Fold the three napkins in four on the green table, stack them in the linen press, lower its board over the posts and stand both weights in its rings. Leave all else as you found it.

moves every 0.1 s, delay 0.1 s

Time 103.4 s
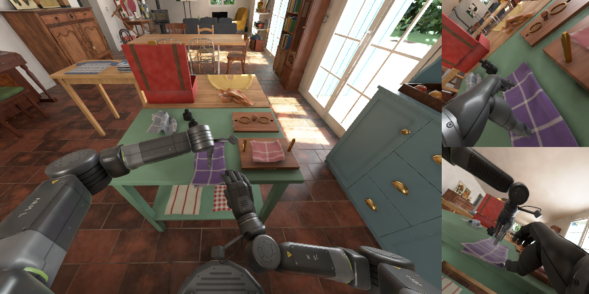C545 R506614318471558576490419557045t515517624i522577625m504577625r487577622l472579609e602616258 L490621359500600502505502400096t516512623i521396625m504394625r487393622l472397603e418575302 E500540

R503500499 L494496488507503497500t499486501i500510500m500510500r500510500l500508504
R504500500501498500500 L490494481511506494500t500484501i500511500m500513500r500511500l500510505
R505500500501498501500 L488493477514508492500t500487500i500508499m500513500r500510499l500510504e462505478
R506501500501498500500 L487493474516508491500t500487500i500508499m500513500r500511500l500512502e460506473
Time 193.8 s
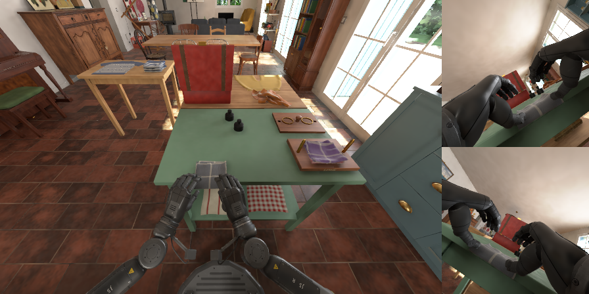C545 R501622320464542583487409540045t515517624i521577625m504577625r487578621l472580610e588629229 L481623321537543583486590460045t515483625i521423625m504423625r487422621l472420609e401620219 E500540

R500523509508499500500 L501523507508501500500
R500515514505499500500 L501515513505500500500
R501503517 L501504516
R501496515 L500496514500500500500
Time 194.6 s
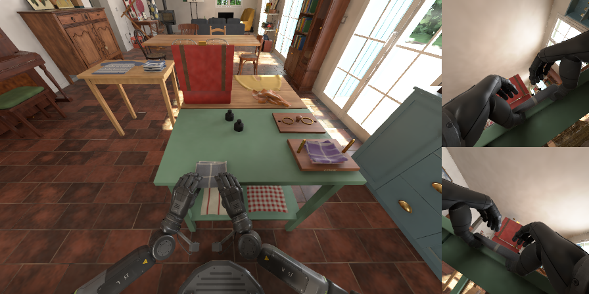C545 R501627327463534587487406532045t515517624i521577625m504577625r487578621l472580610e589628236 L481627327537534587487594469045t515483625i521423625m504423625r487422621l472420609e401621228 E500540

L501495500
hold
R500500500
hold
hold
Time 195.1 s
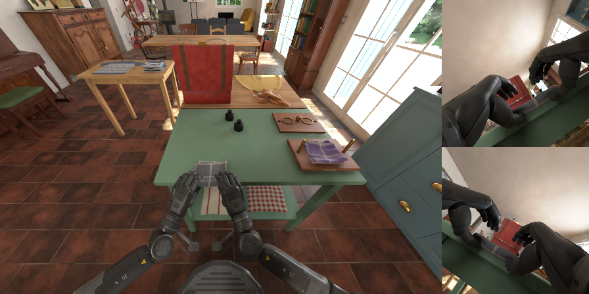C545 R501625327463534587487406531045t515517624i521577625m504577625r487578621l472580610e589629236 L481625327537534587487594469045t515483625i521423625m504423625r487422621l472420609e401621227 E500540

hold
R501500502 L500500501
L500500502
hold
R500500501 L500500501
hold
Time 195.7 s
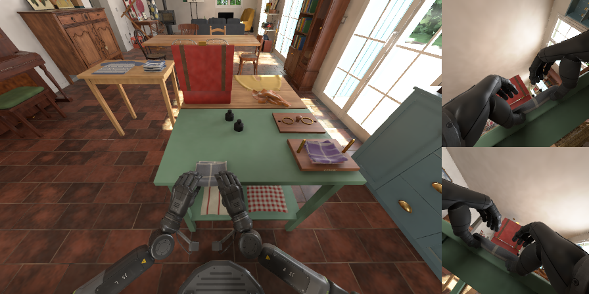C545 R501625327463534587487406532045t515517624i521577625m504577625r487578621l472580610e589628236 L481625327537534587487594469045t515483625i521423625m504423625r487422621l472420609e401621228 E500540

hold
R500500500t500505500i500495500m500495500r500495500l500497500 L500500500t500495500i500505500m500505500r500505500l500505500
R501501500 L500501500
Ri500495500r500495500l500497500 Lt500495500i500505500m500505500r500505500l500505500
R501501499t500504500i500495500m500495500r500495500l500497500 L500501500t500495500i500505500m500505500r500505500l500505500
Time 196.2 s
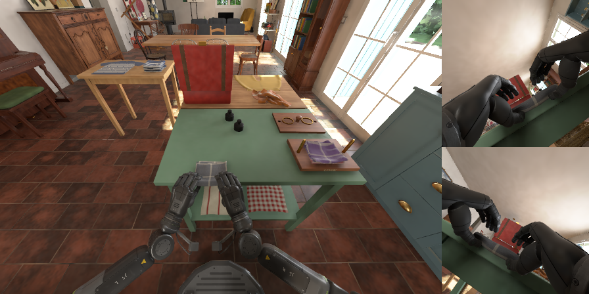C545 R501626327463534587487406532036t515521624i521572625m504573625r487573621l472577610e589628236 L481626327537534587487594469036t515479625i521427625m504428625r488427622l472425609e401621228 E500540

R500501499i500495500r500495500l500496500 L500501499t500495500i500505500m500505500r500505500l500505500
R500501499t500503500i500495500m500496500r500495500 L500502499t500495500i500505500m500505500r500505500l500505500
R500501500t500504500i500495500m500495500r500495500l500496500 Lt500495500i500505500m500505500r500505500l500505500
R501501500i500495500r500495500l500496500 L500501500t500495500i500505500m500505500r500505500l500505500
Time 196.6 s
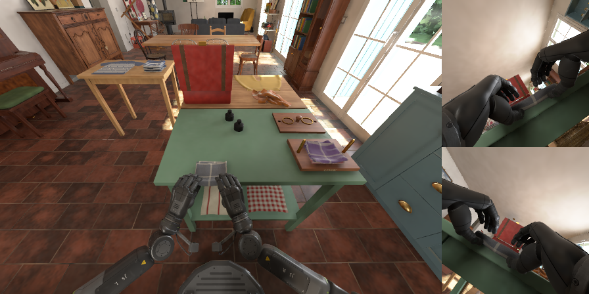C545 R501626326463534587487406531028t515524624i521567625m504568625r487568621l472573610e589628236 L481626326537534587487594469026t515474625i521433625m504433625r488432622l472431609e401620228 E500540

R501502500t500504500i500495500m500495500r500495500l500496500 L500501500t500495500i500505500m500505500r500505500l500505500
R501501499t500504500i500495500m500495500r500495500l500495500 L500501499t500495500i500505500m500505500r500505500l501505500
R500501499t500504500i500495500m500495500r500495500l500495500 L500501499t500494500i500505500m500505500r500505500l501505500
R500501499t500504500i500495500m500495500r500495500l500494500 L501501499t500494500i500505500m500505500r500505500l500505500
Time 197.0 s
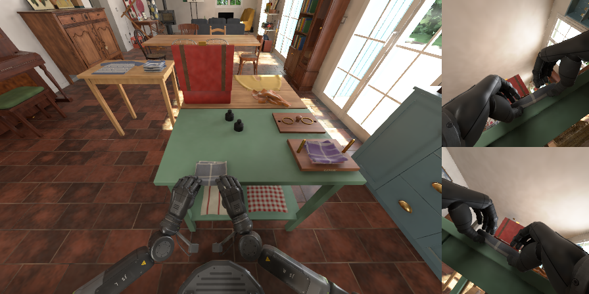C545 R501627326463534587487406531016t515529624i521560625m504561625r487561621l472567610e589628236 L481627326537534587487594469012t515467625i521440625m504440625r488439622l473438609e401620227 E500540

R500502499t500504500i500495500m500495500r500495500l500494500 L501502500t500494500i500505500m500505500r500505500l500505500
R501502499t500504500i500495500m500495500r500495500l500494500 L500503500t499494500i500505500m500505500r500505500l500505500
R501503500t500504500i500494500m500495500r500495500l501494500 L500503499t499493500i500506500m500506500r500505500l500505500
R500503500t500505500i500494500m500495500r500495500l501494500 L500502499t499491499i500506499m500506499r500505500l500505500
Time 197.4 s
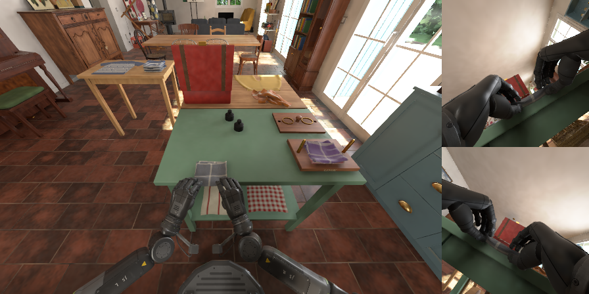C545 R501628325463534587487406531007t515533624i521555626m504556625r487555622l472560610e589628235 L481628326537534587487594469005t515463626i521444626m504444626r487445622l472443609e401620227 E500540

Rt500505500i500494499m500495500r500495500l500494499 Lt500490499i500507499m500507499r500505500l500505500
R500499501499500500500t500505500i500494498m500495500r500495500l500494499 L500499501499500500500t500495498i500508498m500508498r500505500l500505500
R501493505496501500500t500506500m500494500r500495500l500494500 L500493505496500500500m501506498r500505500l500504500
R501486508492501500500t500507499l500495500 L500486508492500500500t500484495i499508497m501507497
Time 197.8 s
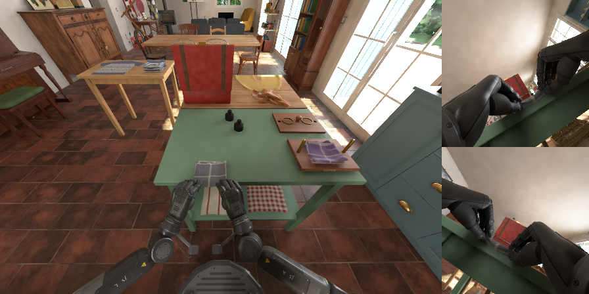C545 R501627326464536586487407534000t515535626i522549625m504551626r487549622l472552609e588629235 L481627326537536586487593467000t516464627i521449626m503449626r487452622l472450609e401620227 E500540

R501482509490500500500i499497499m500497498 L500482510490500500500t500476493i499510496m501506497
R500482508491500500500t501516495i498493497m501495497 L501482509490500500500t501471491i499512496m501507497e519511485
R500488505495500500500t502522492i498489496m501494496 L501488505e515508489
Rt502522492i498488496m501493497 Li498514495e506503495
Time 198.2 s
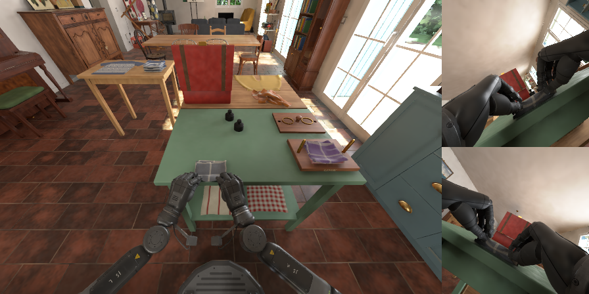C545 R501621329464546581487411544000t515537625i521550625m504550626r487547622l472549609e585630233 L481621329537546581487589456000t517462627i523447626m504448627r487453622l472451609e406624222 E500540

L500499501m500509496
hold
Lt500472491
R501498503498500500500 L500497503499500500500i497514495
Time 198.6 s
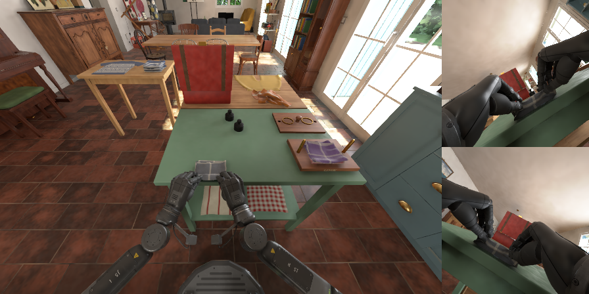C545 R501621329464546581487411544000t514538625i520550625m504549626r487547622l472549609e585630233 L481621329537546581487589456000t517462627i522448626m503449627r487453622l472451609e407624222 E500540

R501494507496500500500 L500493507496500500500t501472490
R501487512493500500500 L501487512493500500500
R500481518490500500500 L501482517490500500500
R500477522486500500500e509489548 L500477522487500500500
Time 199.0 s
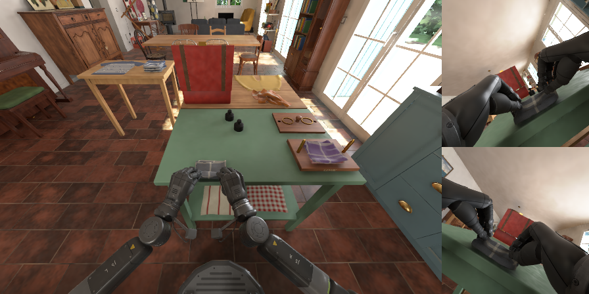C545 R501617333464553577487416552000t514538625i520550626m504549626r487547622l472549609e586629241 L481616333537552577487585448000t515461627i520447626m503449627r487453622l472451609e401621232 E500540

R500474526484499500500e509483558 L500474526483500500500
R500470529482499500500e505477562 L501470529481500501500
R501466530482499500500e500473561 L503466530482500501500
R503462530483500500500e497470558 L504462531484500500500
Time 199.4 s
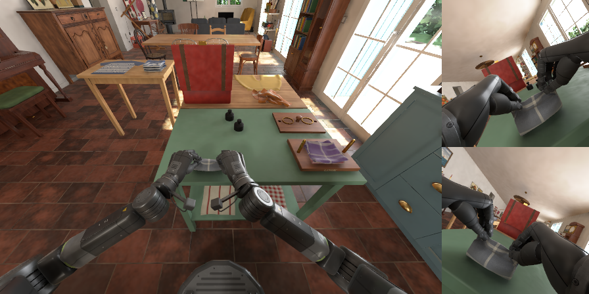C545 R501607342464568564487428568000t514538625i520550626m504549626r487547622l472549609e588623258 L481607342536568564486572432000t515461626i520447626m503449627r487454622l472451609e394611252 E500540

R505459531485500500500e495466555 L506458532485500499500
R506457532487500500500 L508456532487501500500
R511457531489500500500 L513456530489501500500
R518459529491500500500 L519459528491500500500
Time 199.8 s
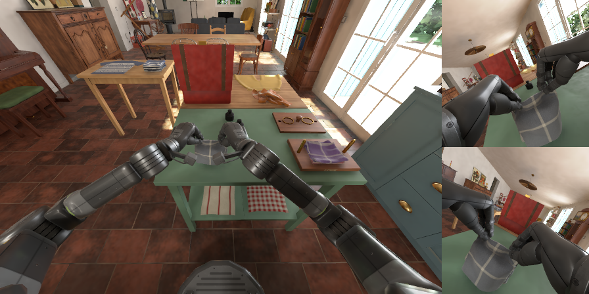C545 R504589356464580548487445583000t515538625i520551626m504549626r487547622l472549609e586606284 L484589356536580548486555418000t515461626i520447626m503449627r487454622l472451609e397593280 E500540

R527462527494500501500 L528461526494500500500
R534466525496500501500 L534465525497500500500
R538469523 L538469523498500500500
R540472521499500500500e523475504 L540472521e541479530
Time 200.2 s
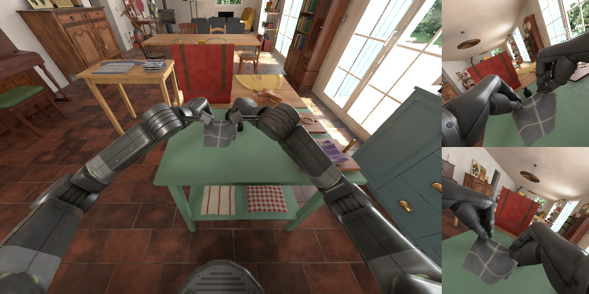C545 R517575367464583542487451586000t515538625i520551626m504549626r487547622l472549609e591594291 L497575367536583542486549414000t515461626i520447626m503449627r487454622l472451609e413585296 E500540

R543481517499500500500 L543480517499500499500e541482525
R548487513 L547487513e544486520
R550494510 L551494509e544485517
R552497508500500500500 L552496508500500500500e544486513
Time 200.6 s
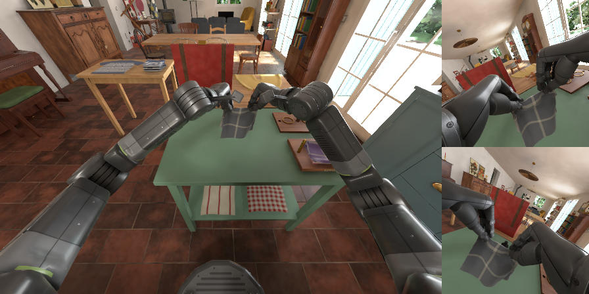C545 R533569373464584541487452587000t515538625i520551626m504549626r487547622l472549609e599588289 L514569373537584540486548413000t515461626i520447626m503449627r487454622l472451609e426579303 E500540

R553500507499500500500 L552499507e547488510
R552499507 L552499507e548490507
R550498507 L550499507e547487504
R545499507 L546499506e540478504
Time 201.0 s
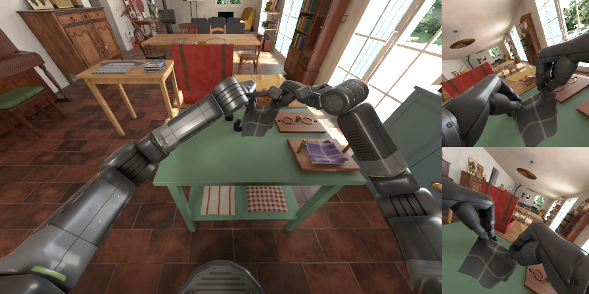C545 R555569377463584540487453587000t515538625i520551626m504549626r487547622l472549609e610585282 L536569376537584540486547413000t515461626i520447626m503449627r487454622l472451609e444573308 E500540

R534498505500500500500 L534498504e526475503
R522499503 L521498503e516480502
R510497501 L508498501e509488501
L501498499499500500500
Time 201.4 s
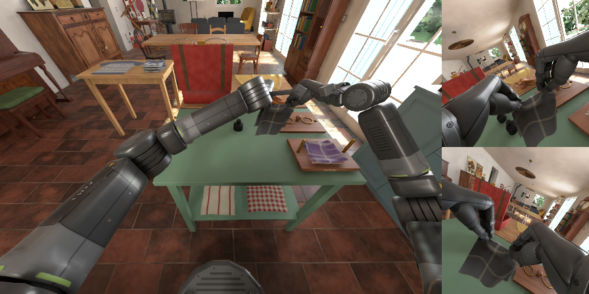C545 R568569379463584540487453587000t515538625i520551626m504549626r487547622l472549609e615583278 L549569379537584540486548413000t515461626i520447626m503449627r487454622l472451609e456565309 E500540

hold
hold
hold
R499499499
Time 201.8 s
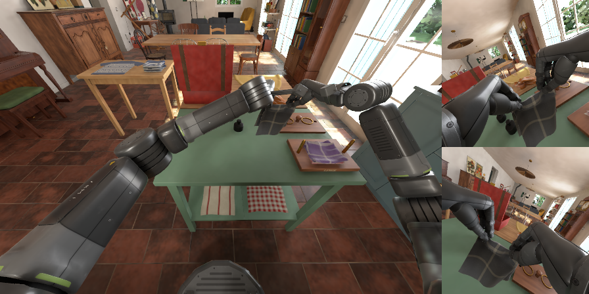C545 R569570379463584540487453587000t515538625i520551626m504549626r487547622l472549609e616583278 L549570379536584539486547413000t515461626i520447626m503449627r487454622l472451609e457564309 E500540

R499499498
R498498497 L498497498
hold
L498498498
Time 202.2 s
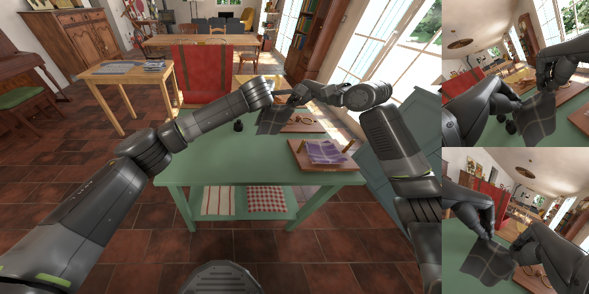C545 R569570379463584540487453587000t515538625i520551626m504549626r487547622l472549609e616583278 L549569378536584539486547413000t515461626i520447626m503449627r487454622l472451609e457564309 E500540

hold
hold
hold
B500494500
B500484500
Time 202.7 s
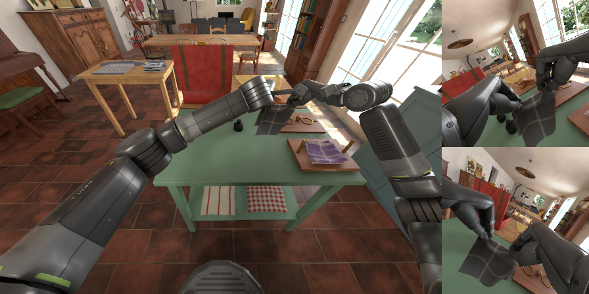C545 R569570379463584540487453587000t515538625i520551626m504549626r487547622l472549609e616583278 L549569378536584539486547413000t515461626i520447626m503449627r487454622l472451609e457564309 E500540

R501499499 B501473499
B501463499
B501454498
B500448499
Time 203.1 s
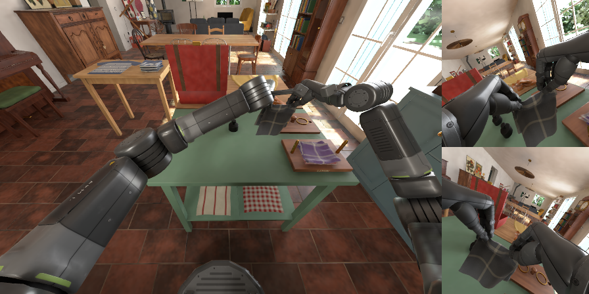C545 R569570379464584540487453587000t515538625i520551626m504549626r487547622l472549609e620583277 L549569378537584539486547413000t515461626i520447626m503449627r487454622l472451609e461564309 E500540

B501444498
B501444498
B501444498
B501447499
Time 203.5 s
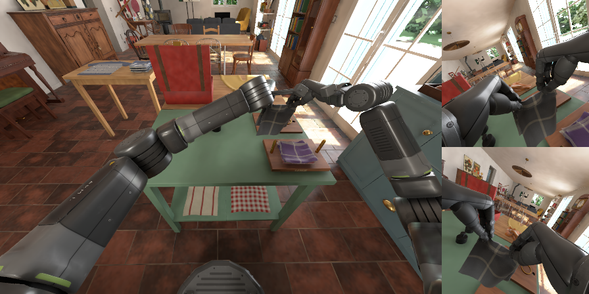C545 R569570379463584540487453587000t515538625i520551626m504549626r487547622l472549609e616583278 L549569378536584539486547413000t515461626i520447626m503449627r487454622l472451609e457564309 E500540

B501453499
B500460499
B500469499
B500480499
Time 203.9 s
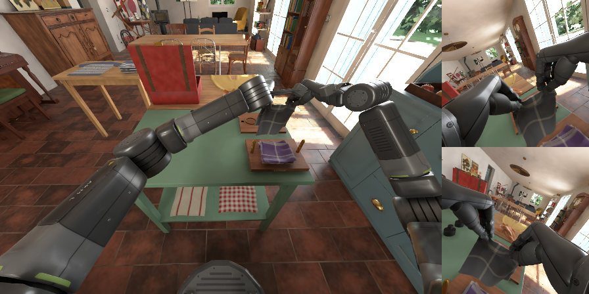C545 R568570379463584540487453587000t515538625i520551626m504549626r487547622l472549609e616583278 L548570378536585539486547413000t515461626i520447626m503449627r487454622l472451609e457564309 E500540

B500492499
hold
hold
hold
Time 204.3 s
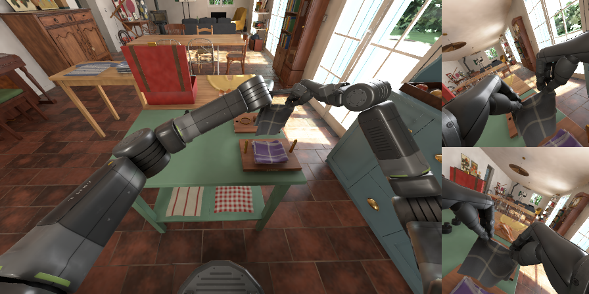C545 R567570379463584540487453587000t515538625i520551626m504549626r487547622l472549609e615583278 L548569378536584539486547413000t515461626i520447626m503449627r487454622l472451609e455564309 E500540

hold
hold
hold
hold
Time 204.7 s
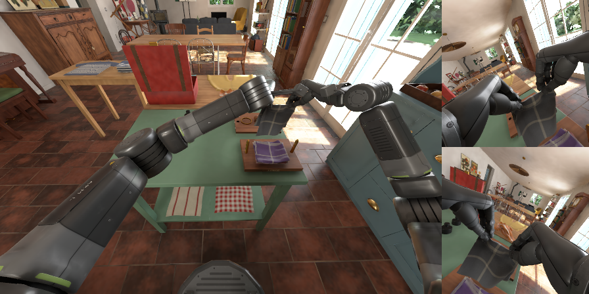C545 R569570379463584540487453587000t515538625i520551626m504549626r487547622l472549609e616583278 L549569378536584539486547413000t515461626i520447626m503449627r487454622l472451609e457564309 E500540

hold
R499498499 L499499499
R500499499
R500504500 L500504499e499498500
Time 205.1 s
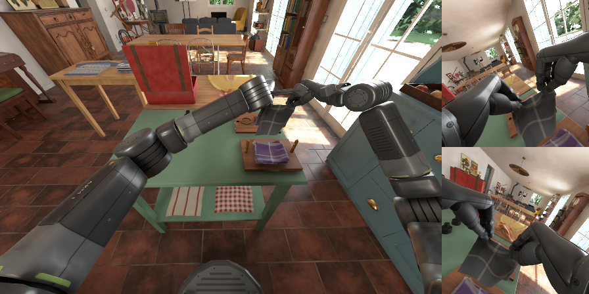C545 R569570379463584540487453587000t515538625i520551626m504549626r487547622l472549609e616583278 L549569378536584539486547413000t515461626i520447626m503449627r487454622l472451609e457564309 E500540

R498512501 L498512500e496497501
R497525503 L496525503e493496502
R496537504500499500500 L496537505500499499500e492496501
R497543503 L496542504e494500501
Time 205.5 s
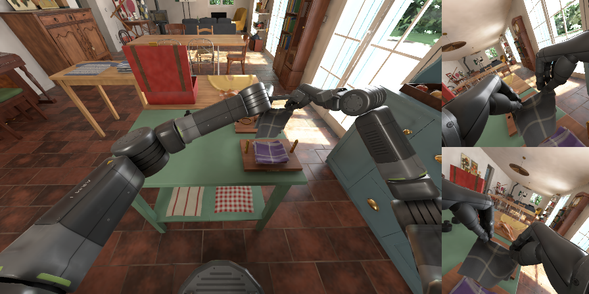C545 R568575380463584540487453587000t515538625i520551626m504549626r487547622l472549609e615585277 L549575379536584539486547413000t515461626i520447626m503449627r487454622l472451609e455563310 E500540

R498541500 L496541500e497510499
R498535492500499499500 L498535492e497516498
R498526484499498498500 L499527484499502502500
R499520477497496496500 L500520477497503503500
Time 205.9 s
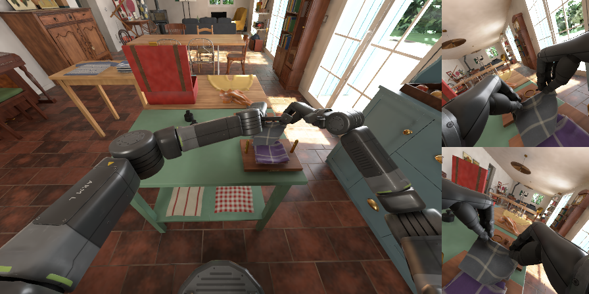C545 R568592380463584539485453587000t515538625i520551626m504549626r487547622l472549609e615592271 L548592379537584540487547413000t515461626i520447626m503449627r487454622l472451609e452566309 E500540

R498514473495495495500 L500515473495505504500
R498512472494494495500 L501512472494506505500
R498511473493494495500 L501512473493506506500
R498512475492494495500 L501512475492505506500
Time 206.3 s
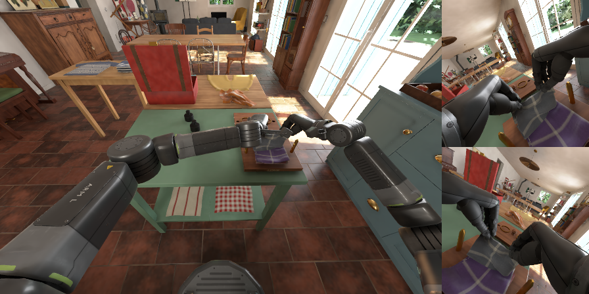C545 R567601368466589530476461589000t515538625i520551626m504549626r487547622l472549609e621591264 L548601368534589531477539411000t515461626i520447626m503449627r487454622l472451609e449569309 E500540

R498512478493495495500 L500512478492504505500e500498500
R498513482494497496500 L500512482493503503500e500498500
R499512485494498497500 L499512485495502502500
R499510489495499498500 L500510489496501502500
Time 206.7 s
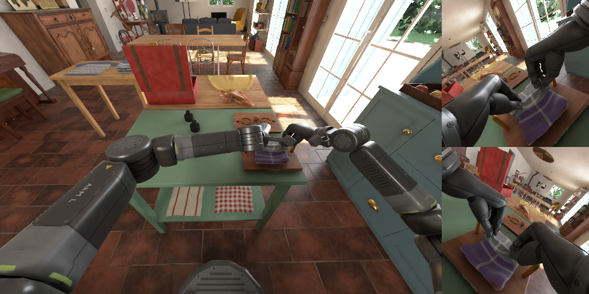C545 R567607359471594520469471590000t514539625i520551626m504549626r487547622l472549609e623590261 L549607359529594520471529409000t515461626i520447626m503449627r487454622l472451609e449569309 E500540

R499505493 L500506493497501501500
R499502496499500499500 L500503496
R499500498
hold
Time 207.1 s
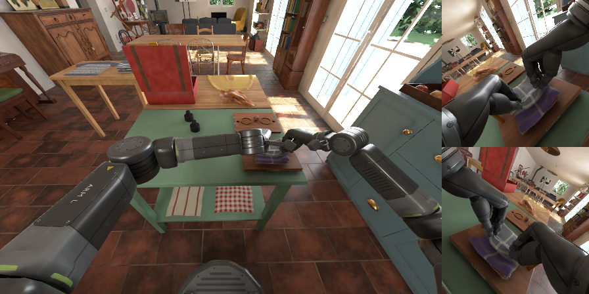C545 R567609357472595516468475591000t514539625i520551626m504549626r487547622l472549609e623590260 L549610357528595516469525408000t515461626i520447626m502449627r487454622l472451609e449570309 E500540

hold
L499498499
hold
Rt502518493i500489496m501496497r500502501l500501501 Lt502475492i500513495m502507496r500498500l500499500
R499498497t501500500i502507502m500512502r498517504l495513503 L499499498t500493498i501498500m501493500r498485503l497488503
R499498496t500472502i502533503m499531502r498536504l495533502 L499499496t499523500i502475501m500473500r498466503l498471503
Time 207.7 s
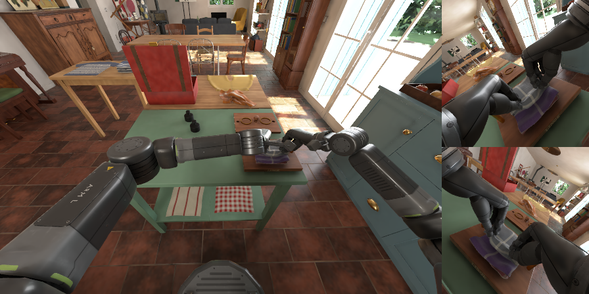C545 R567610357472595516468475591000t515539625i520551626m504550626r487548622l472550610e624590260 L549610357528594516469525408000t516461626i520446627m503448627r487452622l472450609e449570309 E500540

R500498496t500456500i501546500m500542501r499546499l500545496 L499499495t500533499i500465499m501464500r499459500l499462499
R499499496t500459499m500538498r501531498l503531495 L499498495t500539498i500470499m501472499r501474498
R499499495i499521497m501522497r503515497l503516495 L499498496i499481498m501486498r502489498l501483496
R499498495i500513496r502509498l503508496 L499499495500499500500t499511498m500492497r502493498l503492497
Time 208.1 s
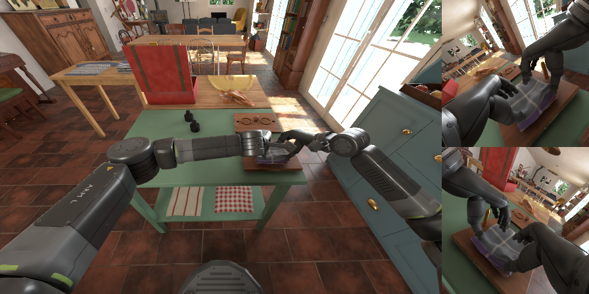C545 R567610355472595516467475591078t515499626i521591628m504594627r486593624l470593608e624589259 L549609355528594516469525408065t516493625i521413627m504413627r486413623l470413610e449570309 E500540

R500497494502502502500i500510497m500503499 L498498494502498499500l502494498
R501497491504505504500 L498497491504496497500
R501495486506508507500 L497495486506493494500m500499500
R500492482508509508500 L494492481509491492500
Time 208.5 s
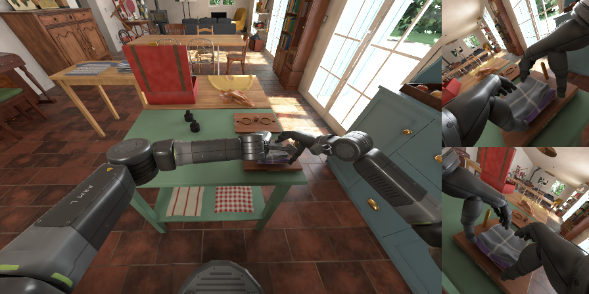C545 R568609353469593521473470592089t515494625i521597627m504599626r488600622l472599605e627589252 L548609353530593521474529408077t515499624i521407626m504407625r488407622l472406608e448573308 E500540

R496489480511508507500 L488488479512491493500e491510498
R490485481513506504500 L480485481513493496500e487504499
R485481484513504500500 L472481485512495500500e481497500
R483477491511502497500 L464478491511497503500e475490501
